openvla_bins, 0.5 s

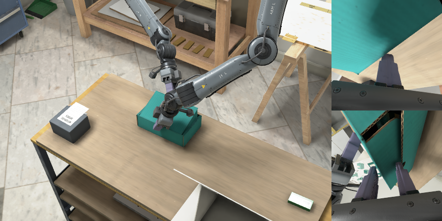R 33 -48 1797, 15 97 -21, 41 13 90, 37. L -33 67 1726, -34 52 78, -9 81 -58, 0. Base. Camera 1380, -6 -69 -72

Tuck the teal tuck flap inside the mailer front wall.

128 128 128 128 128 128 112 154 81 124 128 128 128 0 128 128 128
